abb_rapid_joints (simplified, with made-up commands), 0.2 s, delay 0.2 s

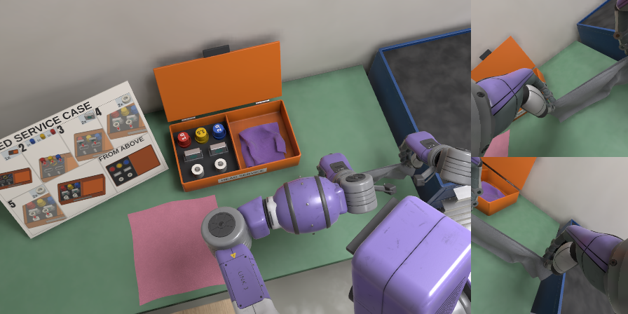R joints 106 91 -100 137 47 -62 65, 386 -320 140, 1 0 -100, 99 -14 1, 0, tips 16 41 122, 23 54 124, 6 52 123, -10 43 56. L joints 90 5 -85 109 37 -99 88, 412 -123 140, 2 0 -100, -99 14 -2, 0, tips 15 -41 123, 22 -55 125, 4 -56 125, -13 -50 122. Torso joints 494. Base. Camera 69 255 1300, 39 -13 -91, -38 -93 -3
T_ROB_R: MoveAbsJ [105.5,91.4,-100.1,137.0,47.3,-62.3,64.9], v10, fine, tool0;
T_ROB_R: g_MoveTo 0.0;
T_ROB_R: Set_thumb [16.3,41.3,122.3];
T_ROB_R: Set_index [23.3,53.6,124.4];
T_ROB_R: Set_middle [6.2,52.2,123.5];
T_ROB_R: Set_ring [-9.9,42.8,56.0];
T_ROB_L: MoveAbsJ [90.4,5.3,-84.8,109.4,36.5,-99.5,87.7], v10, fine, tool0;
T_ROB_L: g_MoveTo 0.0;
T_ROB_L: Set_thumb [15.3,-40.8,123.0];
T_ROB_L: Set_index [21.7,-55.0,125.2];
T_ROB_L: Set_middle [3.6,-55.9,125.3];
T_ROB_L: Set_ring [-12.8,-49.5,121.8];
Set_torso [493.8];
Set_base [0.0,0.0,0.0];

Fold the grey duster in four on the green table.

T_ROB_R: MoveAbsJ [105.2,86.2,-98.8,129.9,49.3,-61.1,63.1], v150, fine, tool0;
T_ROB_R: g_MoveTo 0.4;
T_ROB_R: Set_thumb [16.3,51.9,118.3];
T_ROB_R: Set_index [21.9,47.1,121.7];
T_ROB_R: Set_middle [5.8,48.5,121.4];
T_ROB_R: Set_ring [-9.9,42.8,55.9];
T_ROB_L: MoveAbsJ [90.9,4.9,-83.7,102.2,36.6,-94.6,82.9], v150, fine, tool0;
T_ROB_L: Set_thumb [17.2,-53.7,117.9];
T_ROB_L: Set_index [20.5,-44.9,121.2];
T_ROB_L: Set_middle [4.3,-51.4,123.1];
T_ROB_L: Set_ring [-12.8,-49.9,121.8];
Set_base [0.1,-0.2,0.0];
